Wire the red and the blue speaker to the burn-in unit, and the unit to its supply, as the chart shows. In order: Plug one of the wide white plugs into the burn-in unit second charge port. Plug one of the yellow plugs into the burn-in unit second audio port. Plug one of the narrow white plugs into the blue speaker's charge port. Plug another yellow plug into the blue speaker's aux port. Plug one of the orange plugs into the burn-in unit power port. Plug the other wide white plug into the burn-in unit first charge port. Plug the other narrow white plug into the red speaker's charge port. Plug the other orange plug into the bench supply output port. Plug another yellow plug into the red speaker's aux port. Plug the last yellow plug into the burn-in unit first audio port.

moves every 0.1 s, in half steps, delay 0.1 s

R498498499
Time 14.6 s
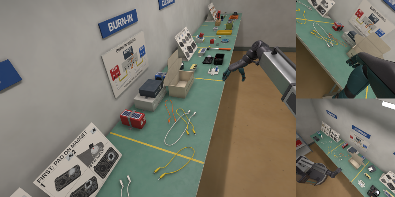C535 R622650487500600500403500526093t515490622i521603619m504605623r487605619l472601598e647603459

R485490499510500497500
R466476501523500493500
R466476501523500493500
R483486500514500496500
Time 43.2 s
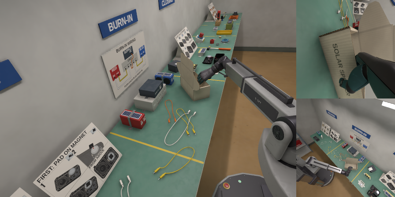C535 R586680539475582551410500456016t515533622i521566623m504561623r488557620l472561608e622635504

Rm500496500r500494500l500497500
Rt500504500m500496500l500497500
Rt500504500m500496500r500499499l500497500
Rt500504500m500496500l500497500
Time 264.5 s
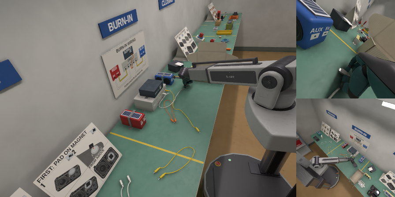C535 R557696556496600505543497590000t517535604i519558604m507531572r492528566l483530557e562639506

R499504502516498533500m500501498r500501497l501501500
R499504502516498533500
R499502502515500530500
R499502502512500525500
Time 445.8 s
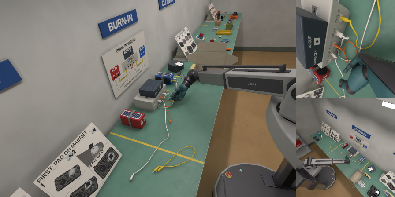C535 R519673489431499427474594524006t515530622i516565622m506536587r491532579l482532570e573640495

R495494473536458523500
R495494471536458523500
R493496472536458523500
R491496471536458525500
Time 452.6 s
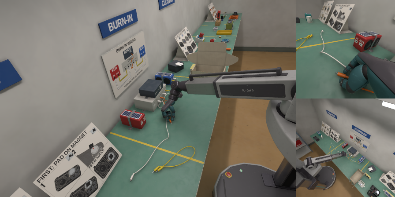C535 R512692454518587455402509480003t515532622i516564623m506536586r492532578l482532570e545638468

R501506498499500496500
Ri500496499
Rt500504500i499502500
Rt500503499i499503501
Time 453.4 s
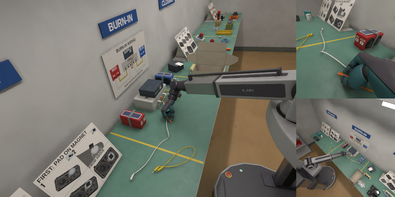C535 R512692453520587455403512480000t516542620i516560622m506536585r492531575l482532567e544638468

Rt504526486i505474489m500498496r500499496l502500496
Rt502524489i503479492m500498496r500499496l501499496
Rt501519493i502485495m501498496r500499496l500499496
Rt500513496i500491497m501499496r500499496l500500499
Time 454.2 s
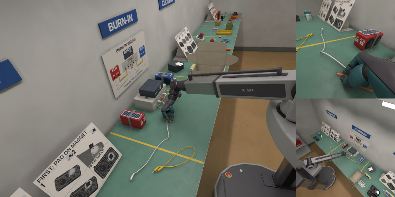C535 R512692454521587455403513480000t516541622i517559622m507535581r492530570l483531562e544638468

R500498500
R499490502t501511496i501494498l500500502
R499484502m500499499
R500480500
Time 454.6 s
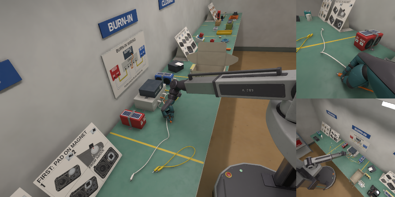C535 R512690454521587455403513480000t516545621i517556621m506536582r491530573l482531564e545636468

R500478500t500509497i501495499
R500484500t499498501i499506502m500500502r500501502l500501504
Rt498501501i498509502m500501505r500502505l500501506
R497500501t499503501i499505501
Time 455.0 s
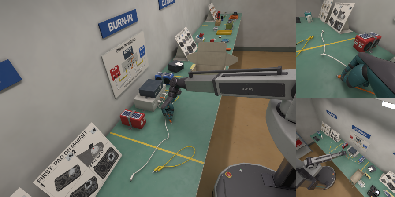C535 R512686454521587455403513480000t517543622i517559622m506536583r491530575l482531566e545633468

R500500500t499501500i500498500
R500500500t499497499i501495499m500500501
R497500509499498504500t499491499i500499500
R494498523498496512500t498488499i499505501
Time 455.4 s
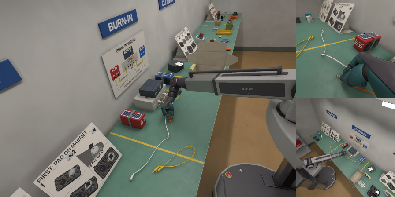C535 R512686454520587455403512480000t516541623i517559622m506537585r491532578l482532570e545634469

R493504532497496516500t499487499i499509501m500500501
R494514530497496516500t500490500i499509501m500500501
R495516521498496512500t500494500
Rt500497500
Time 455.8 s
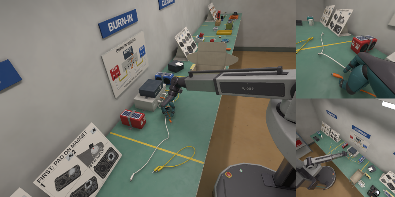C535 R511687459513588454403503477009t515528622i515567623m506537586r491532578l482532570e546637474

R499502502499500502500
hold
hold
Rt500498500i500503500
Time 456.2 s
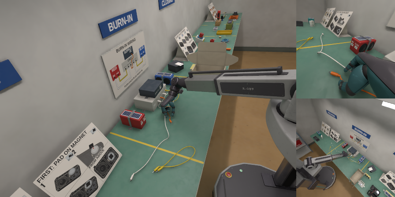C535 R511688460511588453403500476013t515525622i515570623m506537586r491532578l482532570e547638476

Rt500489502i500513500
Rt500477502i500524498
Rt500473501i500528496
Rt500475498i500521495
hold
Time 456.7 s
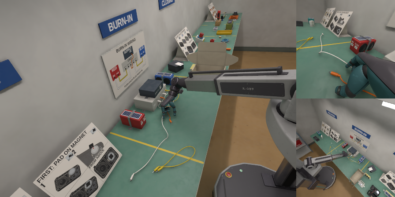C535 R511688460511588453403500476051t515501624i515596621m506537586r491532578l482532570e547638476

hold
hold
R494500498500494500500t500501500i500499500
R492500497501488498500t500504500i500496501
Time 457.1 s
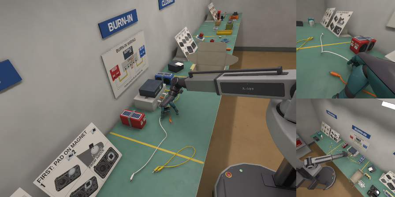C535 R511688460511588454403500476065t515490622i515603619m506537586r491532578l482532570e546638476

R494500498501490498500t500508500i500493502
R496500499t500510500i500492503
Rt500510499i500491501
Rt500510495i500490495
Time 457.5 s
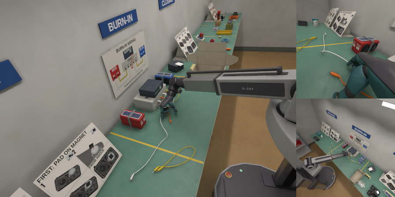C535 R510688460514588455404500470054t515498622i515596621m506537586r491532578l482532570e544638476

Rt500511488i500489489
Rt500510487i501490485
Rt501509490i502490489
Rt501509493i501490494
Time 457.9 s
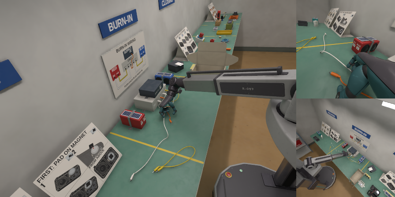C535 R510688460514588455404500470031t515513610i516581609m506537586r491532578l482532570e544638476

Rt501510495i501490498
Rt501510497i500494499
Rt501508499i501495500
Rt501503500i501495500
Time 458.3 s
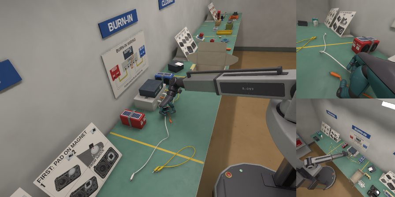C535 R510688460514588455404500471014t517525604i517571605m506537586r491532578l482532570e544638476

hold
Rt500501500
Rt500502500
Rt500500499i500499499
Rt500502499i500495498m500499499r500499498l500500499
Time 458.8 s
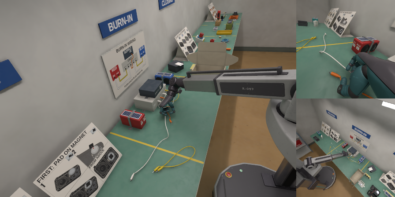C535 R510688460514588455404500471008t517529604i518566606m506537586r491532578l482532570e544638476

Rt500501500i500499500m500500501r500499500l500501501
Rt500501500i500499500m500500501r500500499
Ri500502500
Ri500501500
hold
R498496499
R497480497
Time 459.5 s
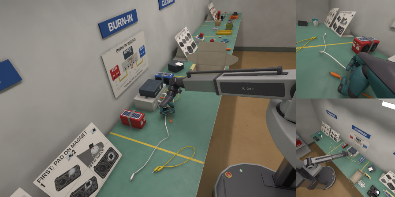C535 R510688460514588455404500471006t517530604i518565605m506536587r491532578l482533570e544638476

R496462492
R491448482
R486444474
R484452473
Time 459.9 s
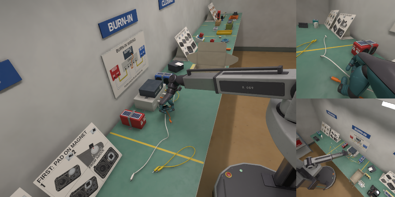C535 R509679457514588455404501470006t517530604i518565605m506536587r491532578l482533570e543629473

R487468476
R492484487
hold
R500500500
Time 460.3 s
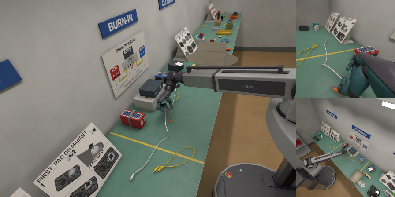C535 R506673453514588455404501470006t517530604i518565605m506536587r491532578l482533570e542625470

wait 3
Rt500500501i499502502
Rt501494508i498510510
Rt502483515i497524515
Rt499469516i498530511
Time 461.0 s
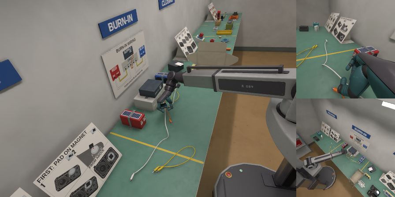C535 R507673453514588455404500471013t518526609i517572612m506536587r491532578l482533570e542625470

Rt498470510i500525504
Rt499479503
Rt500488500i500507498
Ri500503499
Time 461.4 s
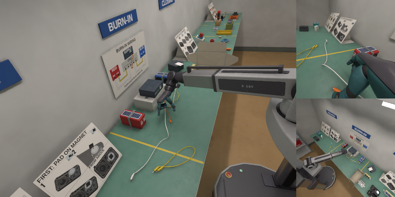C535 R507673453514588455404500471060t517494622i516601619m506536587r491532578l482533570e542625470

Rt498497500
R492500491498502499500t498505500i500498501
R483500475498504499500t498509500i500494502
R473502455498506499500t499512500i500491503
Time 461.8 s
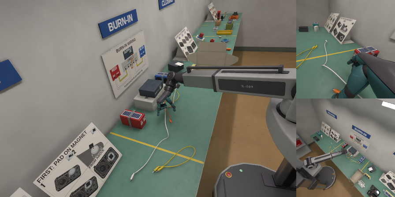C535 R505673451514587454404500472059t516495622i516601619m506536587r491532578l482533570e541625468

R463500436496512501500t499511500i499490503
R455498423494516500500t500511500i500490502
R448498412492520499500t500511500i500490502
R442498404490524499500t500509500i500489501
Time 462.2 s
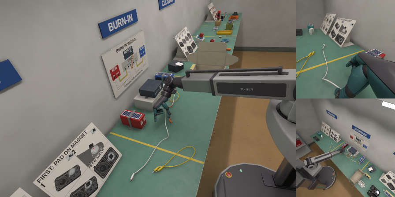C535 R495673434509585449402500482039t515509622i515588622m506536587r491532578l482533570e536626453

R441496401490526499500t500506500i500490501
R443498402490526499500t500505500i500490500
R443500402488528498500t500504500i500490500
R443500400488530498500t500505500
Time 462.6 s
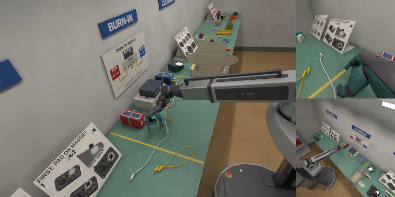C535 R483673413501581441400502502025t515516622i516575623m506536587r491532578l482533570e531627433

R443502400490530499500t500506500i499492500
R443506400489528501500t500507500
R443510402489526501500t500507500i500494500
R444516405490524499500t500508500i501496500
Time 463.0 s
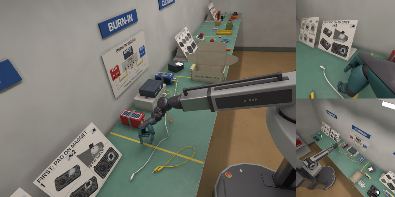C535 R472673394491577437402504519015t515522622i515568623m506536587r491532578l482533570e527628417

R446524405492522499500t500504500
R453530416492520499500t500505500i500499500
R461538434494516500500t500504499i500495499m500500499l501500500
R473542457496510501500t501510497i501489498m500499497r500499497l501499498
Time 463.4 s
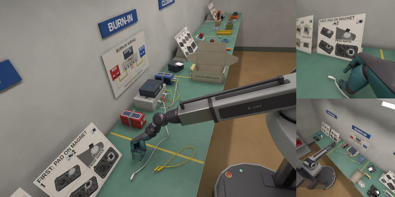C535 R460680373481573435406507535005t515530622i516564622m506536587r491532578l482533570e519636395

R484538478t500501500i500499500m501500500r500499500l500500501
R492528491t500506498i500497499m500500499r500499499l501500500
Rt499496501i499507501m500501502r500500501l500501502
hold
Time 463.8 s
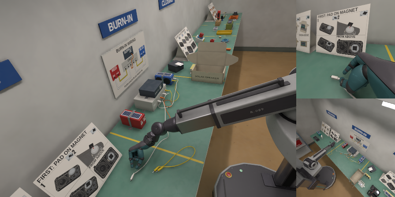C535 R457686370480573434407507536000t515535621i516559622m506536586r491531578l482532570e517641392

Rm500500501
R499500502
hold
R498502499
R494506487501498498500
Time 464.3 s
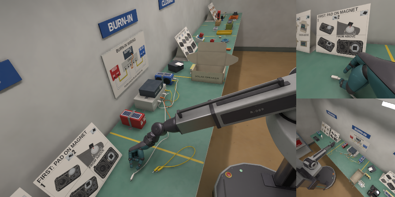C535 R457686370480573434407507536005t515531622i515564622m506536587r491531579l482533571e518641392

R488512473499496496500
R487520470
R489524475499498497500
R491524482499498497500
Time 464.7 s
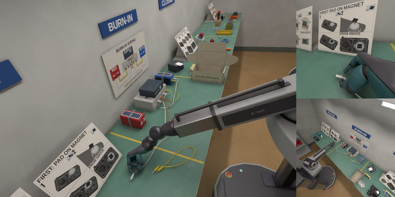C535 R455689364482573434407509534005t515531622i515564622m506536587r491531579l482533571e515643388

R495522490501498498500
R498512495
R501506498
hold
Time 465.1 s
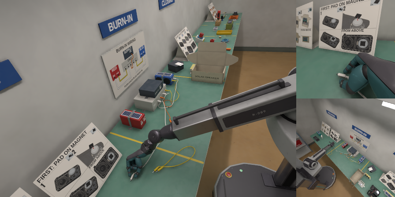C535 R454692362484573434406509534005t515531622i516564622m506536587r491531579l482533571e513646386

hold
Rt500503500i499502500
Rt500505500i499500500
hold
Rt500504500i499501500
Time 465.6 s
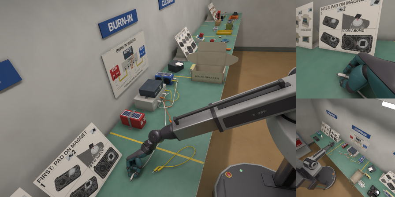C535 R455692362483573434406509534002t515534622i516564622m506536587r491531579l482533571e513646386

Rt500503500i500499500
Rt500503500
Rt500503500
Rt500503500i500498499
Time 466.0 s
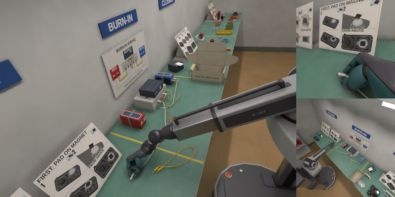C535 R455692362483573434406509534000t515538622i516564622m506536587r491531579l482533571e513646386

Rt500504500i500495499
Rt500504500i500498500
Rt500504500i500501500
Rt500505500i500499500
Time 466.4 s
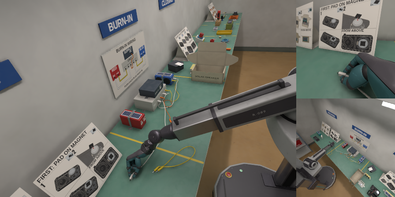C535 R454692362483573434406509534000t515540622i516563622m506537587r491531579l482533571e513646386

Ri500496499
Rt499500499
Ri500499500
Rt500514494i501490498m500498498r500500498l501500499
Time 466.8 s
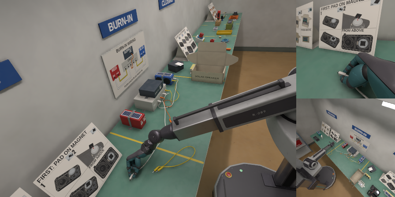C535 R454692362484573434406509534000t516540623i516562622m506537587r491531579l482533571e513646386

R500504500t503527487i504478493m500498496r500499496l501499496
Rt505534480i506468486m500498496l502499496
Rt504532481m500498496r500499496l502499496
Rt504533481i503468486m500498496r500499496l502500496
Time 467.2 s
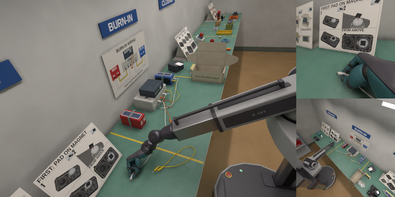C535 R455693362484573434406510533000t516543621i518560622m506537585r492530575l483532567e513646386

Ri505469486m501498496r500499496l501499496
Rm501498496r500499496l501499496
Rm501498496r500499496l500499496
R499500502t504531482i505470487m500498496r500499496
R499492502m500498496r500499496l500500497
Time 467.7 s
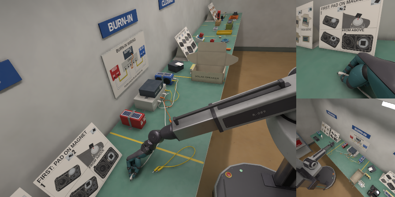C535 R455692362484573434406510533000t516543622i517560622m506536584r492529569l483530560e513646386

R499482502t503527485i504474490r500499496
R499472502t502519491i502483494m500498496r500500496l501501498
R499460502t502514494i501488497r500500496l500501498
R499446502m500499496
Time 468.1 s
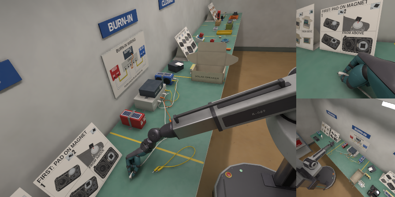C535 R455688362484573434406510533000t516543622i516561622m506536582r492528566l483531557e513643386

R499440502m501499496
R499438502m501499496r500501498l501500501
R500446500i502488497m501499496
R499456502t502518493i502485496m500499496
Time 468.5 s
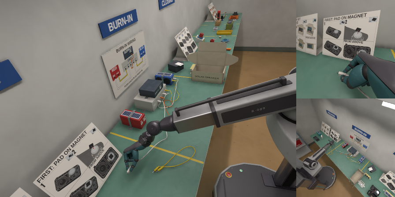C535 R454675362484573434406510534000t516542622i516561622m507536579r492529564l483531556e513632386

R499472502t502516494i502487497m500499496
Rt502515494i502489497m500499496
Rm500499496
Rm500499496
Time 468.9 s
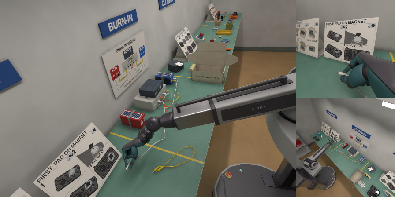C535 R455670362484573434406510533000t516542623i516560622m507535575r492529564l483531556e514627386

hold
Rm500499497
hold
R501500503
Rm500499498
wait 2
R507502523491508497500
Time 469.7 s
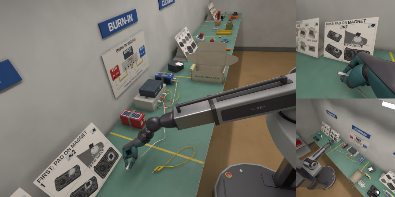C535 R455670362484573434406510533000t515542623i516560622m507533571r492529564l483531556e514627386

R514502547482516492500
R522502567474524489500
R524502578467532485500
R527502581462536483500
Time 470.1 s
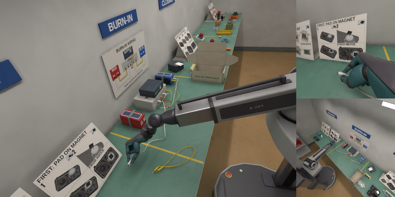C535 R457671370480566428411519542000t516542623i516560622m507533571r492529564l483531556e517628393

R527502581458540481500t503517492i501487496
R527502577458542481500t503516493i501489497
R526502572458540481500t504518492i502485496
R525504570458540481500t504520490i503481494
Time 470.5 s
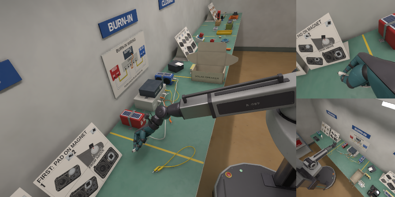C535 R464670389462543418433548557000t516543622i516562622m507533571r492529564l483531556e527631409

R525504568458542479500t503516492i503484495
R525504568458542479500t503520490i503482494
R524504565456540481500t504522489i504478493
R524506565456540481500t504525487i504475491
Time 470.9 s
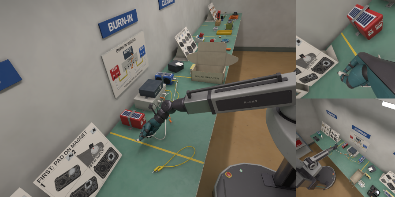C535 R469670404441524423460574553000t516543622i516561622m507533571r492529564l483531556e534632419

R524506565458542481500t504527485i504472489
R523508567458542481500t504528484i502471488
R525510570458540481500t505528484
R524514572460538480500i505472489
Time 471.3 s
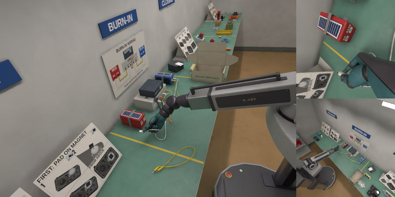C535 R473671416424511436482591537000t516543622i517561622m507533571r492529564l483531556e539633425

R522518571462538481500
R516524565467532485500
R513526553474524489500
R508526539482516492500t503530483i505471488
